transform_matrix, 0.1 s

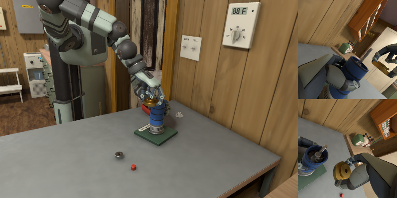R 552 -330 192, 0 1 -100, 99 -12 0, 48, tips 13 8 104, 19 69 105, 5 69 105, -8 36 47. L 556 -244 125, 14 -99 -3, -99 -14 -1, 52, tips 13 -7 104, 18 -71 105, 4 -71 105, -11 -70 102. Base. Camera 752 -984 470, -28 88 -37, 95 32 4
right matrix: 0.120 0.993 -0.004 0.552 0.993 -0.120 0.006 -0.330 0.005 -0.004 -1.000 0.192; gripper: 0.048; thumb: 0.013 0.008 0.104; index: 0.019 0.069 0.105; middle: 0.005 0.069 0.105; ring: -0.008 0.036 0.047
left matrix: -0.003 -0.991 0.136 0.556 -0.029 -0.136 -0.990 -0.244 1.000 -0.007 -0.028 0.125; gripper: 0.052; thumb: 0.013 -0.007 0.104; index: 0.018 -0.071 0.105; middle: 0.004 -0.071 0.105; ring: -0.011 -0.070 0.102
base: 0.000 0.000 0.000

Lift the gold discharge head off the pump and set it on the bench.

right matrix: 0.198 0.980 0.004 0.550 0.980 -0.198 0.003 -0.357 0.004 0.003 -1.000 0.147; gripper: 0.033; thumb: 0.014 0.027 0.102; index: 0.020 0.060 0.104; middle: 0.005 0.059 0.103
left matrix: -0.002 -0.991 0.136 0.556 -0.028 -0.136 -0.990 -0.243 1.000 -0.006 -0.028 0.125; gripper: 0.037; thumb: 0.013 -0.026 0.102; index: 0.018 -0.061 0.105; middle: 0.004 -0.065 0.104; ring: -0.010 -0.067 0.101
